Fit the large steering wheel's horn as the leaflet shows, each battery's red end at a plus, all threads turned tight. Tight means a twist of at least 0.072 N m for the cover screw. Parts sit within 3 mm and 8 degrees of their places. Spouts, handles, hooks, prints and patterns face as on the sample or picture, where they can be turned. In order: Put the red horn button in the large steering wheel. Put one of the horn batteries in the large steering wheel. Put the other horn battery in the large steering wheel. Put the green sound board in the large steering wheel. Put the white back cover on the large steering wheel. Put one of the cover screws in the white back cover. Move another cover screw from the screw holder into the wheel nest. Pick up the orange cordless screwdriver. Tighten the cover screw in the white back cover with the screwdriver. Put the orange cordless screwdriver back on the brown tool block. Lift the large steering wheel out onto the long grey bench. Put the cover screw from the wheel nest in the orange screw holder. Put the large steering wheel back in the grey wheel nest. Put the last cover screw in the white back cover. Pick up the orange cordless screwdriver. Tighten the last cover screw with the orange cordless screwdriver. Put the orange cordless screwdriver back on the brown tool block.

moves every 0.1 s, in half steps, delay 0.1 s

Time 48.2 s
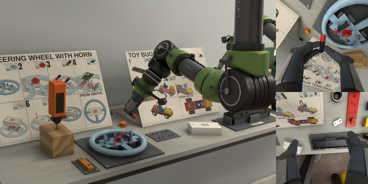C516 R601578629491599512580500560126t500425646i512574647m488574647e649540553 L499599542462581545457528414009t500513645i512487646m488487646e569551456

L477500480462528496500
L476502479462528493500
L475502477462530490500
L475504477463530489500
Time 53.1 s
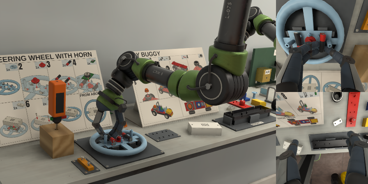C516 R601578629491599512580500560126t500425646i512574647m488574647e649540553 L485616528500600500414500448013t500515645i512485646m488485645e559553474

L501488499499498501500
L501478499499496501500
L500468494
L497468489500496500500t500504500i500497500m500497500
L494474480m500497501
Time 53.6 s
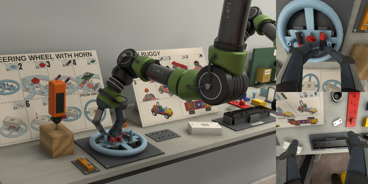C516 R601578629491599512580500560126t500425646i512574647m488574647e649540553 L485613528499600500415499447013t500515645i512485646m488484646e559553474

L493482476i500496501
L492494475500498500500t500502501
L493504476
L496514482
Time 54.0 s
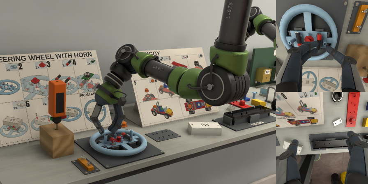C516 R601578629491599512580500560126t500425646i512574647m488574647e649540553 L484610525500600500416500446020t500519645i512482647m488481647e559553473

L499520487
L501524493
L503524497
L503522497
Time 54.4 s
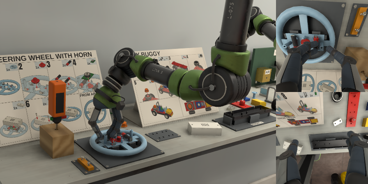C516 R601578629491599512580500560126t500425646i512574647m488574647e649540553 L483613523500600500416500445021t500520646i512481647m488481647e560553472

L503524497
L503524497i500497501m500496502
L504522499i500496501m500494502
Li500494502
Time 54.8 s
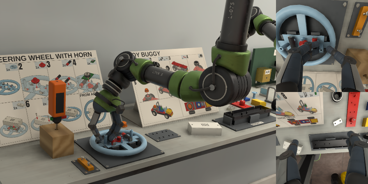C516 R601578629491599512580500560126t500425646i512574647m488574647e649540553 L483615522500600500416500445017t500520646i512485645m488486645e560553472

Li500493503m500491503
Li500491504m500490504
Li500490504m500489504
Li500489504m500487504
Li500488505m500486505
L504512499i500488505m500486505
L504506499i500487505m500485505
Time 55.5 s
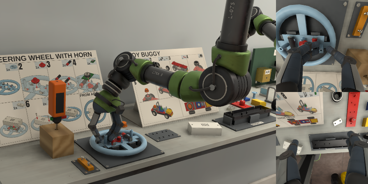C516 R601578629491599512580500560126t500425646i512574647m488574647e649540553 L483615522500600500416500445017t500520646i512485645m488486644e560553472

L506496500i500487505m500484505
L506488503i500487504
L506484503i500487504m500485504
L506488503i500489502m500486503
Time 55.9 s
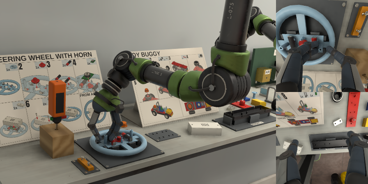C516 R601578629491599512580500560126t500425646i512574647m488574647e649540553 L482614522500600500416500445021t500520646i512481647m488482647e560553472

L504498501m500492501
L503506500i500505498m500507498
L503514497i500509497m500511497
L503520497m500510497
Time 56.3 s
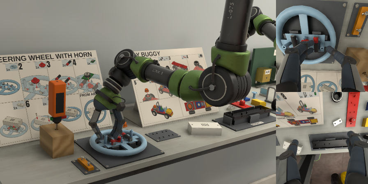C516 R601578629491599512580500560126t500425646i512574647m488574647e649540553 L483614523500600500416500446032t500520646i512472649m488470649e560553472

L503520497i500505498
L501520496i500505499m500504499
L500518494i500506499
Lm500504500
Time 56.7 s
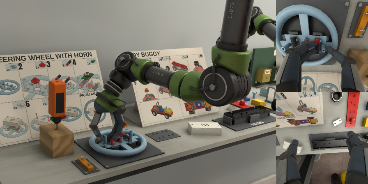C516 R602578629491599512580500560126t500425646i512574647m488574647e649540553 L484616523500600500416500446025t500520646i512477647m488478647e560553472

Li500506500m500504500
Li500507500m500504500
Lm500505500
Li500508500
hold
L496506493m500505500
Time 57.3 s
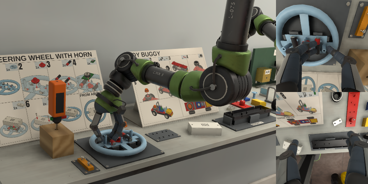C516 R602579629491599512580500560126t500425646i512574647m488574647e649540553 L484616523500600501416501446024t500520646i512479647m488480647e560553472

L496498493i500508500
L496488493i500508499
L494480494m500505499
L496476496m500505499
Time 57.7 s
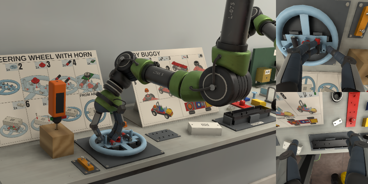C516 R601579629491599512580500560126t500425646i512574647m488574647e649540553 L484615523500600500416501445023t500520646i512479648m488480647e560553472

L496474496i500508497m500504499
L499480499i500499500m500499500
Li500495500m500497500
Li500494501
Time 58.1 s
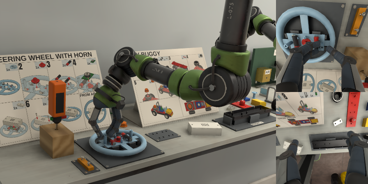C516 R601578629491599512580500560126t500425646i512574647m488574647e649540553 L483611523500600500416500445017t500520646i512487646m488485646e560553472

hold
hold
Lm500499500
L501492499
L501476499
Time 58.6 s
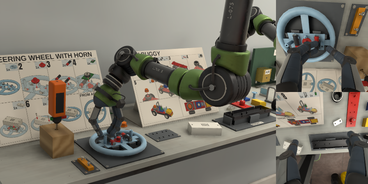C516 R601578629491599512580500560126t500425646i512574647m488574647e649540553 L483611523500600500416500446021t500520646i512481647m488482647e560553472

L503462503504498501500t500494500i500505500m500505500
L504454507511494506500m500505500
L507458513518488510500t500494500i500505500m500505500
L510468518527482516500t500496500i500505500m500505500
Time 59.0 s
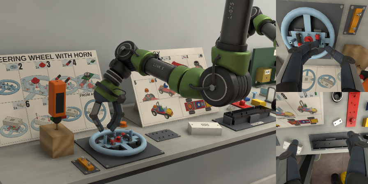C516 R601578629491599512580500560126t500425646i512574647m488574647e649540553 L483606524499600502417500445015t500516646i512484647m488484647e561553472

L510478524531478520500t500493497i500505498m500505498
L511486528534474523500t500499500i500503500m500503500
L511488531534472523500i500501500
L513488535532472524500t500502501
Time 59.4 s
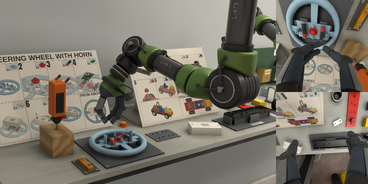C516 R601578629491599512580500560126t500425646i512574647m488574647e649540553 L484601528487598517424501435004t500510644i512489646m488489646e565553467

L514490537530470521500
L515488541528468520500
L515488544527466513500
L515488550524464504500
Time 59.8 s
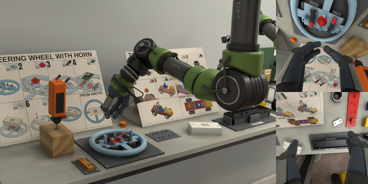C516 R601578629491599512580500560126t500425646i512574647m488574647e649540553 L486600535471591530436505423006t500512645i512489646m488489647e567552463

L513488555524462496500
L513488558523462486500
L514488559523462480500
L514490559523462477500
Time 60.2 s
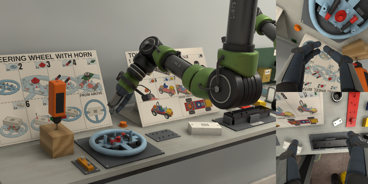C516 R601578629491599512580500560126t500425646i512574647m488574647e649540553 L488598544463586536454516413006t500512645i512489646m488489647e564553467

L515492558521462476500
L515494558521462476500
L514494559520462475500
L514496559520462475500
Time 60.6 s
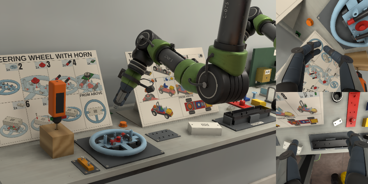C516 R601578629491599512580500560126t500425646i512574647m488574647e649540553 L491596554466586539478533408006t500512645i512489646m488489647e558553475

L513498555521466473500
L511500548523472472500
L508502540526478469500
L507500533530486468500
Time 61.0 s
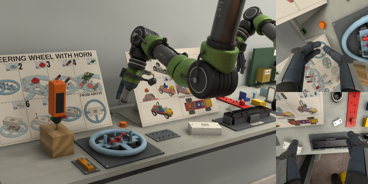C516 R601578629491599512580500560126t500425646i512574647m488574647e649540553 L493596564471586542502545411006t500512645i512489646m488489647e554552483

L507502524533492465500
L504502518535496465500
L503502517535496465500
L503502517537498466500
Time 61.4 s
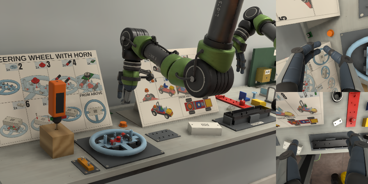C516 R601578629491599512580500560126t500425646i512574647m488574647e649540553 L494597569484582556518558421006t500512645i512489646m488489647e551552484

L503502517537498466500
L501502516537500466500
L503504514537500466500
L503504514538500468500
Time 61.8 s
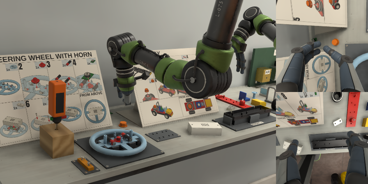C516 R601578629491599512580500560126t500425646i512574647m488574647e649540553 L495597573499570572532568434006t500512645i512489646m488489647e550552483

L503504514538500468500
L503504514538502468500
L503504514538502468500
L504504513538504468500
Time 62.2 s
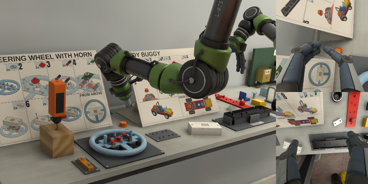C516 R601578629491599512580500560126t500425646i512574647m488574647e649540553 L495598576511551585546573450006t500512645i512489646m488489647e548552482

L504506513537504469500
L503504514535504470500
L504504513533502473500
L501502510528502477500
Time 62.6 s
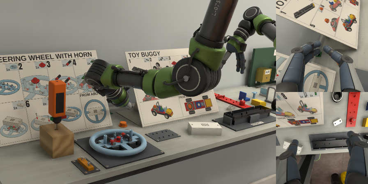C516 R601578629491599512580500560126t500425646i512574647m488574647e649540553 L496598579520529593559573465006t500512645i512489646m488489647e543551484

L503502506520502483500
hold
hold
hold
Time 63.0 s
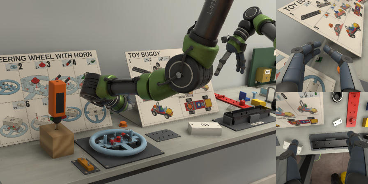C516 R601578629491599512580500560126t500425646i512574647m488574647e649540553 L496599581524514596566570473006t500512645i512489646m488489647e539549486

hold
L500500508500496497500
L497504520497494494500
L494508537496490490500
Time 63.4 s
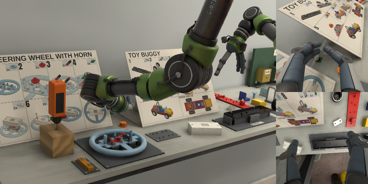C516 R601578629491599512580500560126t500425646i512574647m488574647e649540553 L496599581523513596567569474006t500512645i512489646m488489647e539549486

L493514547494486489500
L491518554493482487500
L493520555492480486500
L491522557492478483500
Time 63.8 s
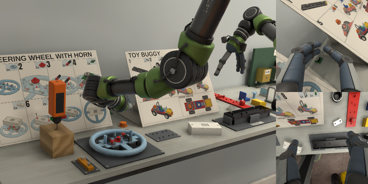C516 R601578629491599512580500560126t500425646i512574647m488574647e649540553 L494601589516515598574564478006t500512645i512489646m488489647e536548490

L493522555492476480500t500504500i500496500m500496500
L493522552490474476500t500513500i500487500m500487500
L494522548487472473500t500514500i500486500m500486500
L491518542486470472500t500510500
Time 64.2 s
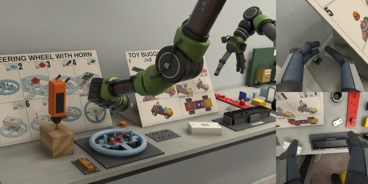C516 R601578629491599512580500560126t500425646i512574647m488574647e649540553 L492606599505519598584553486019t500519646i512483646m488483647e533546495

L489518534483468472500
L483516525483466472500
L480516520482466473500
L477516517480466475500
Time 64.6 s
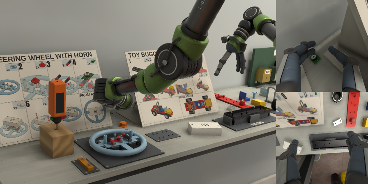C516 R601578629491599512580500560126t500425646i512574647m488574647e649540553 L490609605490529595593537498034t500526646i512475646m488475647e533545499

L475516517476464476500
L473518518475464480500
L473518521472464483500
L473518521472464486500
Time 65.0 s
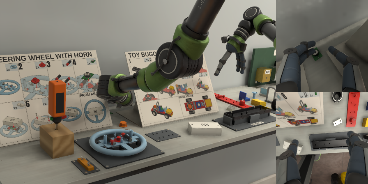C516 R601578629491599512580500560126t500425646i512574647m488574647e649540553 L485613608476544587596525513034t500526646i512475646m488475647e534545500

L475518520472466486500
L475516517470466487500
L475516514470468487500
L476512510475472489500
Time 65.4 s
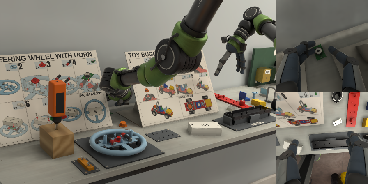C516 R601578629491599512580500560126t500425646i512574647m488574647e649540553 L480617611465560572594521528034t500526646i512475646m488475647e533543505

L480508506480478491500
L489504500489486494500
hold
L500498497
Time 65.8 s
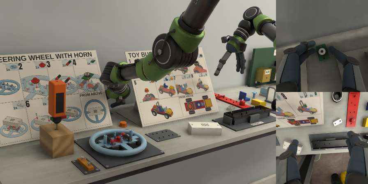C516 R601578629491599512580500560126t500425646i512574647m488574647e649540553 L476619612460569560591520538034t500526646i512475646m488475647e531540509

hold
hold
hold
L501502499
L501508499
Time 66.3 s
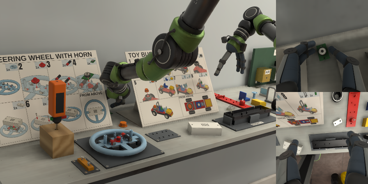C516 R601578629491599512580500560126t500425646i512574647m488574647e649540553 L476619612460569560590520538034t500526646i512475646m488475647e531540510

L503514497499500501500
L501516496
L501516496
L501514496499500499500
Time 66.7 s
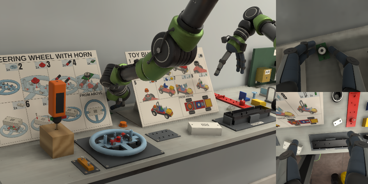C516 R601578629491599512580500560126t500425646i512574647m488574647e649540553 L476621612459569560590520538034t500526646i512475646m488475647e530540511

L501510499
L501504499
Lt500501500
hold
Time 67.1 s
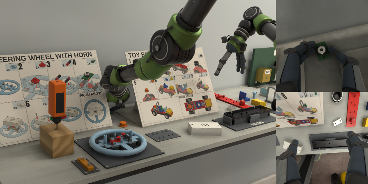C516 R601578629491599512580500560126t500425646i512574647m488574647e649540553 L476623612460570560591520538033t500525645i512475646m488475647e529538512

hold
Lt500502501
L501500496t500498501i500504500m500504500
Lt500490501i500511500m500511500
Lt500497499i500502499m500503499
Lt500493498i500505499m500506499
